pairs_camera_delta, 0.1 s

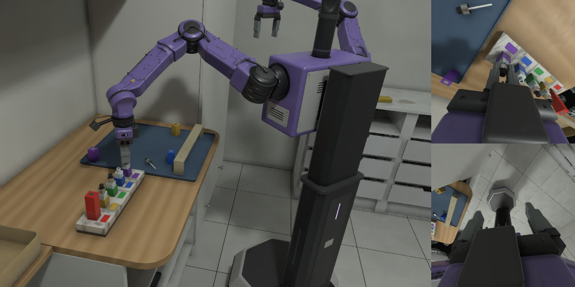R 223 -486 1588, -6 89 46, 84 -20 51, 94. L -300 47 1186, -6 89 46, 30 46 -84, 19. Base. Camera 704, 6 -89 -46

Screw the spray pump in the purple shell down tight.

R: position x=+0 y=+0 z=+0 | L: position x=+0 y=+0 z=+0 rotation rx=-0.4 ry=+5.2 rz=+2.7 grip=-8 | base forward=+0 left=+0 turn_left=+0.0
